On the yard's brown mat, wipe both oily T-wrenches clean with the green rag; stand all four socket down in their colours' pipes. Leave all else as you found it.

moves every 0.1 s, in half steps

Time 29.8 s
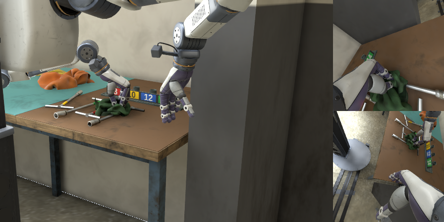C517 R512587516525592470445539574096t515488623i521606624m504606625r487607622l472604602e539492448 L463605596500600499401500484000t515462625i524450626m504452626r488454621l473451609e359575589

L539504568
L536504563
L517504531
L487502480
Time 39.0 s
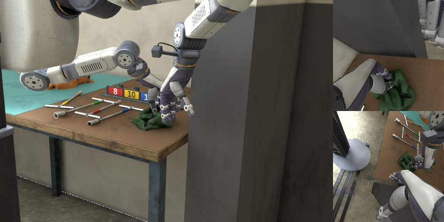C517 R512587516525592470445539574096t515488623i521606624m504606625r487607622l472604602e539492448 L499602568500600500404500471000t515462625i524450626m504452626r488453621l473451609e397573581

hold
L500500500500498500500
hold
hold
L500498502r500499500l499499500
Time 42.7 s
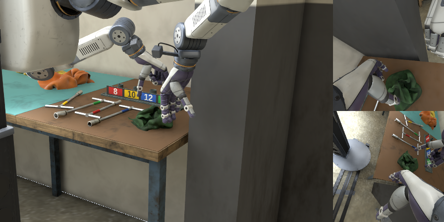C517 R512587516525592470444539574096t515488623i521606624m504606625r487607622l472604602e539492448 L493585572500600500404500473054t515503625i515411623m506456574r490460566l478460560e398567590

L422512546500510500500t500489496i501513483
L414514552500512500500t500489491i501511486
L414514552500512500500t501488483i501510491
L412514554500512502500t501490486i500503498e395488533
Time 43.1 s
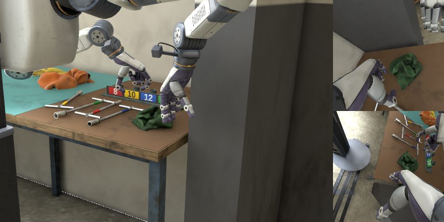C517 R512587516525592470444539574096t515488623i521606624m504606625r487607622l472604602e539492448 L475588583500600500402500481031t516487612i516425608m506456574r490460566l478460560e378568597

L412512552500512500500t501489491i501504500e396482529
L412514552500512500500t499499500i500503499
L412514552500512502500t500493498i502511497m500500498r500499498l501500498
L412514552500512502500t500498499i500501500m500501500r500499500l501500500
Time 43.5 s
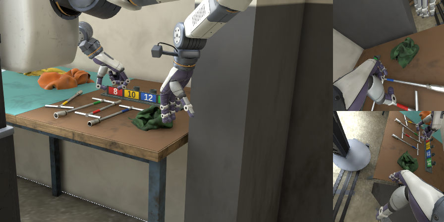C517 R512587516525592470445539574096t515488623i521606624m504606625r487607622l472604602e539492448 L458590593500600500401500489023t516481608i517430607m506456574r490460565l478460559e355563602

L412514554500512500500t501492497i501506499m500500499r500500499l500500499
L412514552498512500500t501500500i499496502m500500501r500500501l500501501
L414514552498512500500
L412514554500512500500
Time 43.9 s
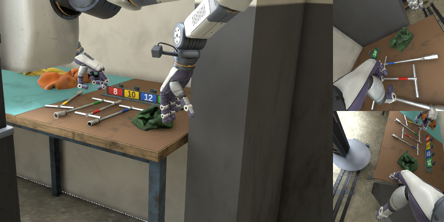C517 R512587516525592470445539574096t515488623i521606624m504606625r487607622l472604602e539492448 L437594606501600500400501500019t517477607i517430608m506456574r490460566l479461560e333555602

L412514554500512502500i500498500
L412518552500512502500
L415524551500514500500
L424538547500514500500
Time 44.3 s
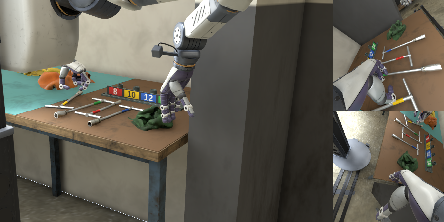C517 R512587516525592470445539574096t515488623i521606624m504606625r487607622l472604602e539492448 L418598617500600500400500509020t517478607i517428608m506456574r490460566l479461560e317544599

L436548539500514500500
L454544527500512500500
L471534517500508500500
L488520507
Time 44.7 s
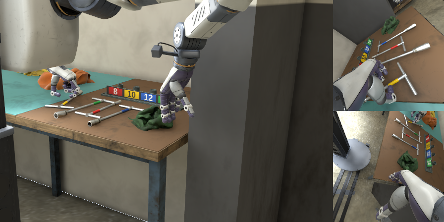C517 R512587516525592470445539574096t515488623i521606624m504606625r487607622l472604602e539492448 L409607622501600500401501517021t517478607i517428608m506456574r490460566l479461560e313542596

hold
L500500500
hold
L500502500t500495500i500505500
L500510500
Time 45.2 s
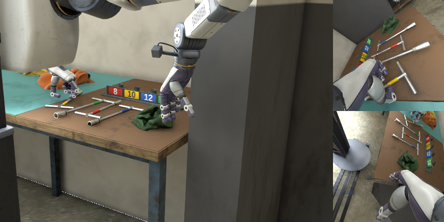C517 R512587516525592470445539574096t515488623i521606624m504606625r487607622l472604602e539492448 L409607622501600500401501517017t517476607i517431608m506456574r490460566l479461560e313542596

L500518500501500502500i500505500
L498524500t500498500i501505500
L498526500i501505500
L498524500t500498500i500505500
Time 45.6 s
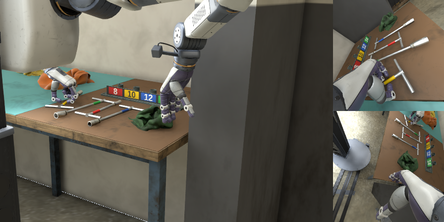C517 R512587516525592470445539574096t515488623i521606624m504606625r487607622l472604602e539492448 L409613622499600500401499517011t517472607i518437608m506456574r490460566l479461560e314544596

L500516500t500497500i500505500
Lt500496500i500505500
Lt501496500i501505500
Lt501496500i501505500
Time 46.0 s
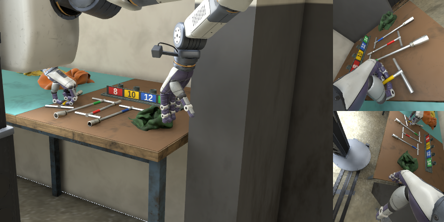C517 R512587516525592470445539574096t515488623i521606624m504606625r487607622l472604602e539492448 L409614622500600501401500517005t517469607i518442608m506457574r490460566l479461560e314545596

Lt500497500i500505500
Lt500497500i499500500
Lt500497500i500499500
Lt500495496i501507496m500500499r500500499l500499499
Lt501489492i503514492m500500497r500500497l501500497
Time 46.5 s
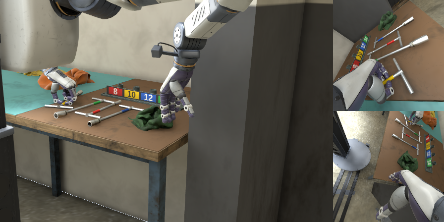C517 R512587516525592470445539574096t515488623i521606624m504606625r487607622l472604602e539492448 L409614622500600501401499517000t518464606i519445607m506457573r490460565l479461559e314545596

Lt502484489i504518488l501500497
Lm500500497r500500497l501500497
Lt502483491i504517489m500500497r500500497l501500497
L500498500498500493500m500500497
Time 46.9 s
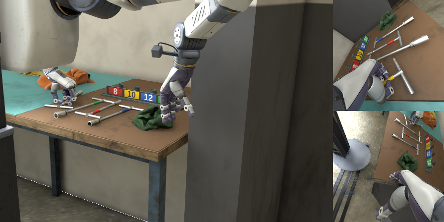C517 R512587516525592470445539574096t515488623i521606624m504606625r487607622l472604602e539492448 L409614622500600500401500517000t518464605i519446607m506456569r490460561l479461555e314545596

L500496500494500484500t502484491m500500497r500500497l500500498
L500494502492500473500i504517488m500500497l500500498
L498494500490500466500m500500497r500499497
L498494501490500466500m500500497l500499498
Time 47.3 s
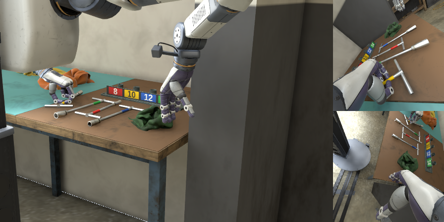C517 R512587516525592470445539574096t515488623i521606624m504606625r487607622l472604602e539492448 L409613622520598494404521516000t518464605i519446608m506456565r491459558l479461553e311545592

L498494501490498466500
L498492501489498464500i504517487m500499498r499499499
L498494501490500466500
L495494503495504480500m500499499r499499499l500499499e501514488
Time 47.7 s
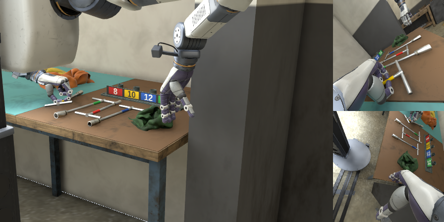C517 R512587516525592470445539574096t515488623i521606624m504606625r487607622l472604602e539492448 L410611622541590488411543513000t518464605i519446608m506456563r490458557l479460552e310551586

L491496502498508500500
L487498503502512517500
L487498503505514528500
L484496504508516533500
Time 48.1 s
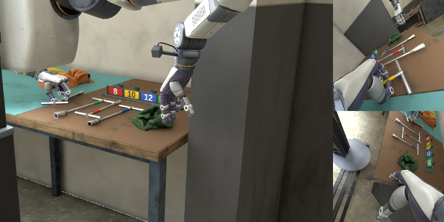C517 R512587516525592470445539573096t515488623i521606624m504606625r487607622l472604602e539492448 L406611622529595486408532522000t518464605i519446608m506455562r490458556l478459551e311548590

L484496504510516534500
L486498505510516534500
L486496505510516534500
L486492505508516533500
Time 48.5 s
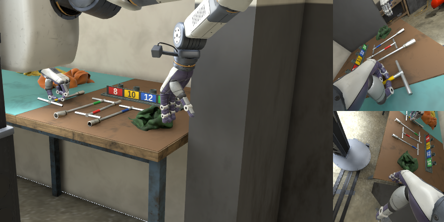C517 R512587516525592470445539573096t515488623i521606624m504606625r487607622l472604602e539492448 L402611624503600491406506535000t518464605i519446608m506455562r490458556l478459551e314544596

L488490507506516534500
L490488508504516532500
L490488508506516533500
L488490507508516533500
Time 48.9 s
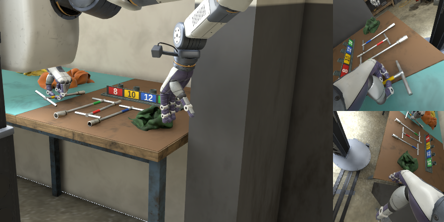C517 R512587516525592470445539573096t515488623i521606624m504606625r487607622l472604602e539492448 L399608626478598496413482545000t517464605i519446608m506455562r490458556l478459551e320543601

L490490506508516533500
L492490506510516534500
L492492506511516532500
L492492506511516532500
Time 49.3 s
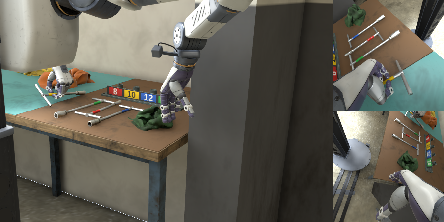C517 R512587516525592470445539573096t515488623i521606624m504606625r487607622l472604602e539492448 L396606627456589507426459553000t517464605i519446608m506455562r490458556l478459551e327543606

L492492506512516532500
L494492507513516530500
L494494507515516531500
L495496505517516531500
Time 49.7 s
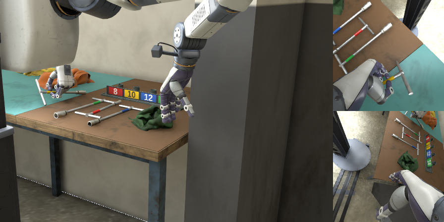C517 R512587516525592470445539573096t515488623i521606624m504606625r487607622l472604602e539492448 L393605630438575522444438555000t517464605i519446608m506455562r490458556l478459551e335543610

L495496505517516529500e535496515
L495496505517516529500t503484491i504518486r500499499l500499500
L497498503517514529500
L500500502518514527500
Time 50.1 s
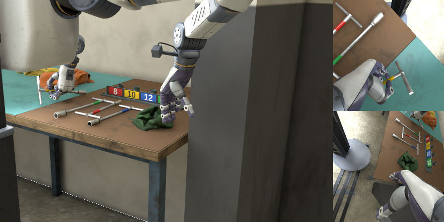C517 R512587516525592470445539573096t515488623i521606624m504606625r487607622l472604602e539492448 L392604631428559537463423552000t518464605i519446608m506455562r490457556l478458551e342543612

L500500502520514528500e534496513
L500500502520512526500e537488516
L500500502521510524500e537486516
L503504497517502515500e531492510
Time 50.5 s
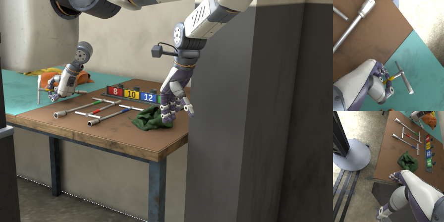C517 R512587516525592470445539573096t515488623i521606624m504606625r487607622l472604602e539492448 L391603632422537551484410541000t518464605i519446608m506455562r490457556l478458551e350541615

L506508491511496505500
Le510496502
hold
L500504498
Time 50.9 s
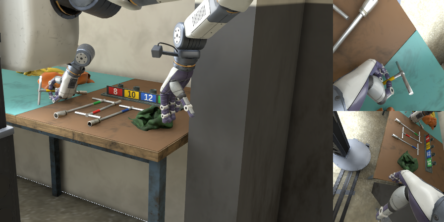C517 R512587516525592470445539574096t515488623i521606624m504606625r487607622l472604602e539492448 L392603631421533551485408536000t518464605i519447608m506455562r490457556l478458551e352541616

hold
L502504499498498500500t502485493i504515488
L512504493500492500500t502487494i503514489e516498504
L522504487499484498500t502489495i503512490e529490509
L529504485492478490500t502490496i503511491e520484509
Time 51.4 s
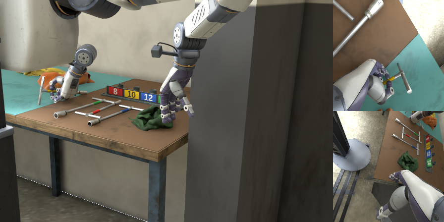C517 R512587516525592470445539574096t515488623i521606624m504606625r487607622l472604602e539492448 L394603630418533546483408535000t518465605i519447608m506455562r490457556l478458551e356539617

L528504488488478481500t501491497e502482507
L521504491486480474500i502510492e483486504
L517504492485480469500t500492498
L514504493486482467500
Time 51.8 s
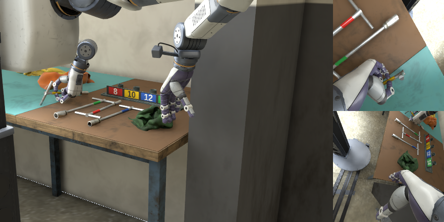C517 R512587516525592470445539574096t515488623i521606624m504606625r487607622l472604602e539492448 L399605627419551530462416539000t519465606i520447608m506455562r490457556l478458551e354537618

L514504495488484466500t500492497
L514506493490484466500
L514506493490484465500e453510484
L512508495490486465500
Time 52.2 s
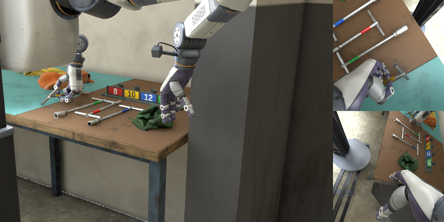C517 R512587516525592470445539574096t515488623i521606624m504606625r487607622l472604602e539492448 L403606625432571516438432539000t518465606i521446608m506455562r490457556l478458551e344538616

L509508496492486465500
L509508496494488466500
L507508496495490464500
L507510498495492464500
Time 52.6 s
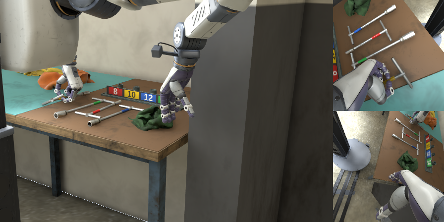C517 R512587516525592470445539574096t515488623i521606624m504606625r487607622l472604602e539492448 L405609624449586508422450536000t518465606i521447608m506455562r490457556l478458551e334539612

L505512497495492462500
L505514497495494462500
L503512497497496462500t502493498
L502510499497498462500
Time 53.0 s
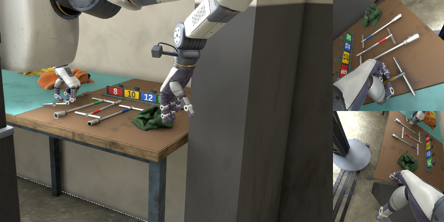C517 R512587516525592470445539574096t515488623i521606624m504606625r487607622l472604602e539492448 L408612623478597503408478533000t518465606i521447608m506455562r490457556l478458551e323539606

L500510498496500466500
L500508500494500474500
L500504500497500481500
L500502500499500489500
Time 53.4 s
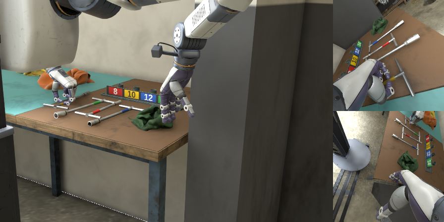C517 R512587516525592470445539574096t515488623i521606624m504606625r487607622l472604602e539492448 L409613623496600500406496533000t518465606i521447608m506455562r490457556l478458551e318539602

hold
L500502500
hold
Lt501495499i500509493
Lt501498500i500503498
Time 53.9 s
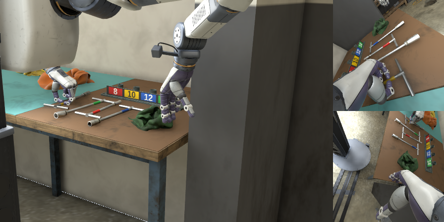C517 R512587516525592470445539574096t515488623i521606624m504606625r487607622l472604602e539492448 L409613623499600500406499533000t519465606i521447608m506455562r490457556l478458551e318539602

L500500500t500501500i500499500
Lt500503500i499497500
L500494500t500505500i500495500
L500476500t498515500i497481499m500501505r500502504l501502504
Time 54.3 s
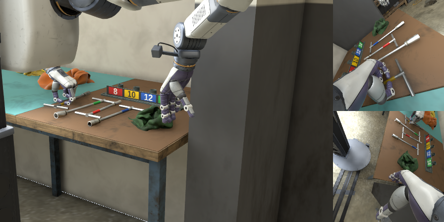C517 R512587516525592470445539574096t515488623i521606624m504606625r487607622l472604602e539492448 L409613622499600500406499533004t519468606i521443608m506455562r490457556l478458551e317539602

L506458500t498511501i497484500m500501506r500501504l500501503
L528450488500502500500t499506501i498490500m500500507r500502507l501502505
L555450477500506500500t499500500i498498500m500500506l500501503
L578464468500508500500m500500505r500500504l500500503e548510529
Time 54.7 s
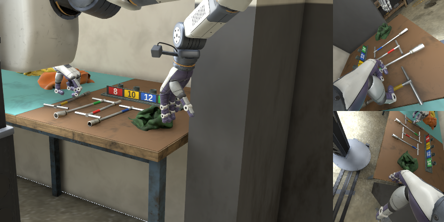C517 R512587516525592470445539574096t515488623i521606624m504606625r487607622l472604602e539492448 L415603620499600500406499535021t517478607i518428608m506456570r490460563l478460556e319537604

L587482466500508500500r500500502l500500502
L592490464500508500500m500500502r500500502
L594490462498508500500r500500502l501500501
L592490464500508498500l501500501
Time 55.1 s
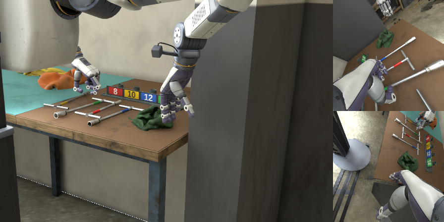C517 R512587516525592470445539573096t515488623i521606624m504606625r487607622l472604602e539492448 L434600613499600500409499541020t516478606i517428608m506456574r490460565l478460558e334543610

L592492464500508498500i499500500r500500501
L592496464500508500500l500501501
L590504463500508500500
L583522467500508498500e582520502
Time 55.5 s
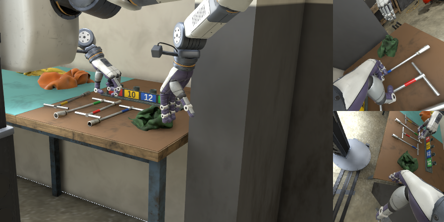C517 R512587516525592470445539573096t515488623i521606624m504606625r487607622l472604602e539492448 L454599605499600500411500546020t516478606i517428608m506456574r490460566l478461559e353548613

L569536472500508498500
L549538479500506498500
L530532487
L512518495
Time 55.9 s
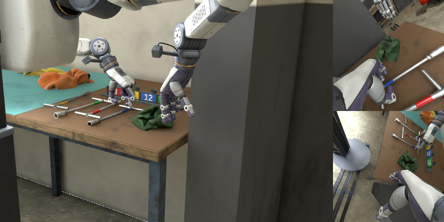C517 R512587516525592470445539573096t515488623i521606624m504606625r487607622l472604602e539492448 L466607600500600500413500550020t516478606i517428608m506456574r490460566l478461559e365552611

hold
L500500500
L500500500500502500500
hold
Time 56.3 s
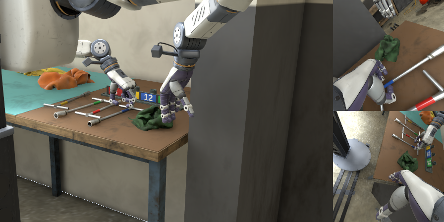C517 R512587516525592470445539574096t515488623i521606624m504606625r487607622l472604602e539492448 L466607600500600500414500551020t516478606i517428608m506456574r490460566l478461559e366553611

L500500500500500500500
Lt501495500i501505500
L500508500
L500518500i501505500
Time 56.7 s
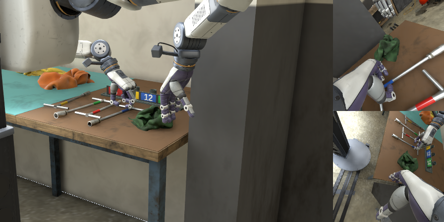C517 R512587516525592470445539574096t515488623i521606624m504606625r487607622l472604602e539492448 L466609600500600500414500551014t517474607i517433608m506456574r490460566l478461559e366553611

L502526500i500505500
L502526500t500499500i500505500
L500522500t500498500i500505500
L498516500t500497500i501505500
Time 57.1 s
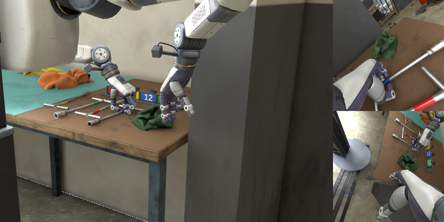C517 R512587516525592470445539574096t515488623i521606624m504606625r487607622l472604602e539492448 L466613600500600500414500550009t517471607i518438608m506456574r490460566l478461559e366555609

L500508500t500496500i501506500
Lt500496500i500505500
Lt500496500i500505500
Lt500497500i500505500
